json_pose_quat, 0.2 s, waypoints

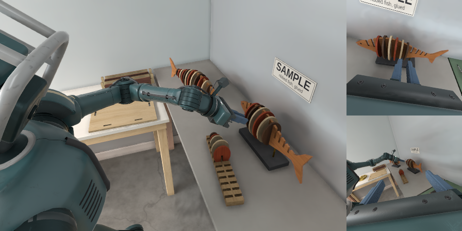R 333 -407 316, 53 84 -8, 85 -53 -2, 110. L 621 107 195, 82 -17 -55, -20 -98 0, 13. Base. Camera 204 -372 681, 27 75 -60, 91 -40 -8
{"right": {"position": [0.333, -0.407, 0.316], "rotation": [0.333, -0.648, -0.349, -0.589], "gripper": 0.110}, "left": {"position": [0.621, 0.107, 0.195], "rotation": [0.048, 0.875, -0.090, 0.472], "gripper": 0.013}, "base": [0.000, 0.000, 0.000]}

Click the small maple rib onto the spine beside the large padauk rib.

{"left": {"position": [0.572, 0.125, 0.190], "rotation": [0.059, 0.873, -0.109, 0.471]}}
